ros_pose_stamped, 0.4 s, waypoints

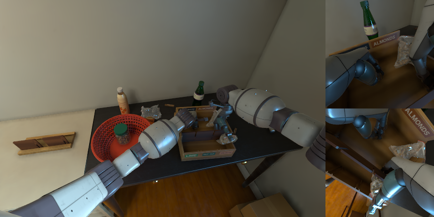R 685 -218 834, -74 -34 -58, 55 18 -82, 119, tips 22 -14 152, 30 129 154, 6 130 155. L 780 -64 775, 6 -35 -94, -99 -17 0, 0, tips 21 -55 151, 31 -65 155, 6 -56 148. Base. Head 12 44. Camera 137 17 1528, 71 15 -69, 21 -98 0
right_pose: {position: {x: 0.6851, y: -0.2182, z: 0.8338}, orientation: {x: -0.505, y: -0.730, z: 0.397, w: 0.234}}
right_gripper: {position: 0.1190}
right_thumb: {thumb_x: 0.0216, thumb_y: -0.0136, thumb_z: 0.1516}
right_index: {index_x: 0.0296, index_y: 0.1294, index_z: 0.1536}
right_middle: {middle_x: 0.0060, middle_y: 0.1305, middle_z: 0.1546}
left_pose: {position: {x: 0.7797, y: -0.0644, z: 0.7754}, orientation: {x: 0.751, y: -0.635, z: 0.136, w: 0.117}}
left_gripper: {position: 0.0000}
left_thumb: {thumb_x: 0.0213, thumb_y: -0.0554, thumb_z: 0.1508}
left_index: {index_x: 0.0305, index_y: -0.0647, index_z: 0.1547}
left_middle: {middle_x: 0.0063, middle_y: -0.0562, middle_z: 0.1481}
base: {forward: 0.0000, left: 0.0000, turn_left: 0.000}
head: {pan: 0.211, tilt: 0.768}

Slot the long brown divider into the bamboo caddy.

right_pose: {position: {x: 0.6867, y: -0.2200, z: 0.8331}, orientation: {x: -0.507, y: -0.727, z: 0.400, w: 0.233}}
right_gripper: {position: 0.1065}
right_thumb: {thumb_x: 0.0215, thumb_y: -0.0138, thumb_z: 0.1524}
right_index: {index_x: 0.0297, index_y: 0.1189, index_z: 0.1565}
right_middle: {middle_x: 0.0039, middle_y: 0.1259, middle_z: 0.1551}
left_pose: {position: {x: 0.7791, y: -0.0605, z: 0.7602}, orientation: {x: 0.753, y: -0.634, z: 0.133, w: 0.117}}
left_thumb: {thumb_x: 0.0254, thumb_y: -0.0837, thumb_z: 0.1359}
left_index: {index_x: 0.0285, index_y: -0.0407, index_z: 0.1431}
left_middle: {middle_x: 0.0063, middle_y: -0.0544, middle_z: 0.1482}
base: {forward: 0.0000, left: 0.0001, turn_left: 0.000}
head: {pan: 0.208, tilt: 0.768}
